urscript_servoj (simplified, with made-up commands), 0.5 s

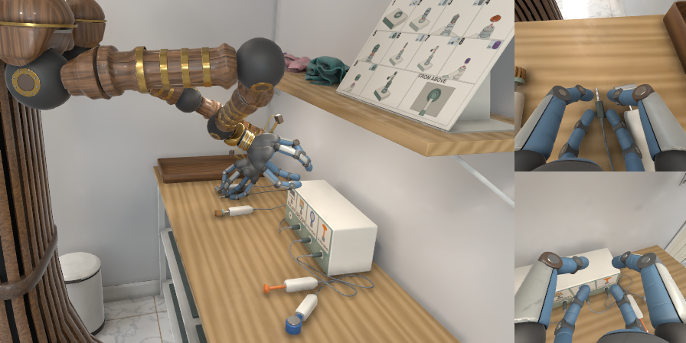R joints 12 99 -121 115 -149 95 85, 739 -5 1118, 87 -21 -45, -48 -61 -63, 65, tips 0 -42 179, 43 0 179, 0 42 179, -42 0 179. L joints 42 70 -112 37 94 -100 -44, 597 540 828, -64 -2 -77, -57 68 46, 41, tips 0 31 179, 30 0 178, 1 -29 178, -29 1 178. Torso joints 440. Base. Camera 337 -1202 1559, 20 92 -34, 98 -20 5
right: servoj([0.2091, 1.7291, -2.1076, 2.0123, -2.5980, 1.6657, 1.4784])
right: rq_move(170)
right: set_thumb([0.000, -0.042, 0.179])
right: set_index([0.043, 0.000, 0.179])
right: set_middle([0.000, 0.042, 0.179])
right: set_ring([-0.042, 0.000, 0.179])
left: servoj([0.7368, 1.2179, -1.9557, 0.6539, 1.6475, -1.7490, -0.7752])
left: rq_move(202)
left: set_thumb([0.000, 0.031, 0.179])
left: set_index([0.030, 0.000, 0.178])
left: set_middle([0.001, -0.029, 0.178])
left: set_ring([-0.029, 0.001, 0.178])
set_torso([0.440])
set_base([0.000, 0.000, 0.0000])

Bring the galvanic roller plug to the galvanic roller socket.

right: servoj([0.2093, 1.7298, -2.1068, 2.0130, -2.5972, 1.6661, 1.4781])
right: set_thumb([0.000, -0.043, 0.179])
right: set_index([0.042, 0.000, 0.179])
left: servoj([0.7301, 1.2119, -1.9554, 0.6379, 1.6472, -1.7473, -0.7845])
left: rq_move(233)
left: set_thumb([0.000, 0.017, 0.179])
left: set_index([0.016, 0.000, 0.179])
left: set_middle([0.000, -0.016, 0.179])
left: set_ring([-0.016, 0.000, 0.179])
